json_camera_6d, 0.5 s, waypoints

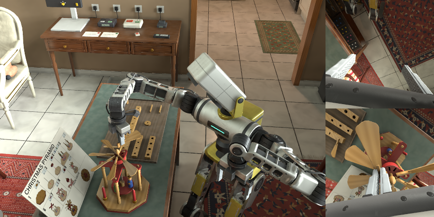R -189 149 1465, 2 80 60, 61 47 -64, 5. L 257 287 1188, 2 80 60, 69 43 -59, 110. Base. Camera 2097, -2 -80 -60
{"right": {"position": [-0.189, 0.149, 1.465], "rotation": [0.793, -0.378, 0.477, 0.608, 0.467, -0.642], "gripper": 0.005}, "left": {"position": [0.257, 0.287, 1.188], "rotation": [0.724, -0.423, 0.545, 0.690, 0.425, -0.586], "gripper": 0.110}, "base": [0.000, 0.000, 0.000]}

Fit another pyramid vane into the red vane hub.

{"right": {"position": [-0.175, 0.171, 1.456], "rotation": [0.799, -0.370, 0.475, 0.602, 0.474, -0.643], "gripper": 0.000}, "left": {"position": [0.257, 0.287, 1.188], "rotation": [0.724, -0.424, 0.545, 0.690, 0.425, -0.586], "gripper": 0.110}, "base": [0.000, 0.000, 0.000]}
